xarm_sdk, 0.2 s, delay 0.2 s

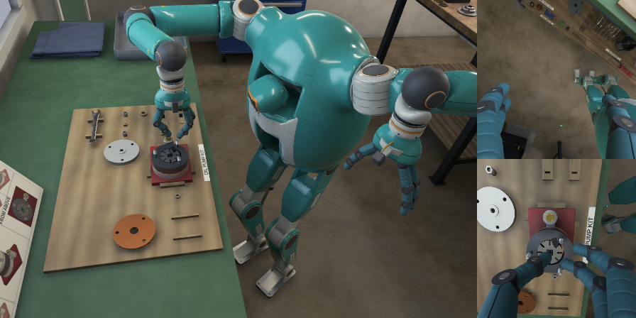R 401 -115 139, 1 -2 -100, -90 43 -2, 21, tips 0 -16 146, 12 31 147, -12 13 146. L 233 399 265, 1 0 -100, 0 -100 0, 126, tips 0 75 145, 12 -74 147, -12 -74 147. Base. Camera 825 577 822, -51 -51 -69, -75 65 7
right.set_servo_cartesian([400.5, -115.5, 138.6, -178.8, -0.7, -115.4])
right.set_gripper_position(139)
right.move_thumb(0.0, -15.6, 145.5)
right.move_index(11.5, 31.1, 146.5)
right.move_middle(-11.5, 13.2, 146.3)
left.set_servo_cartesian([232.9, 399.0, 265.0, -179.8, -0.6, 0.0])
left.set_gripper_position(850)
left.move_thumb(0.0, 75.1, 145.4)
left.move_index(11.5, -74.0, 146.6)
left.move_middle(-11.5, -74.0, 146.5)
base.move(0.0, 0.0, 0.0)

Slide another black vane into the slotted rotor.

right.set_servo_cartesian([400.4, -115.4, 139.4, -178.9, -0.8, -115.4])
right.move_index(11.5, 31.5, 146.4)
right.move_middle(-11.5, 13.7, 146.4)
left.set_servo_cartesian([233.1, 398.9, 264.9, -179.8, -0.6, 0.0])
base.move(0.5, 1.5, -0.5)
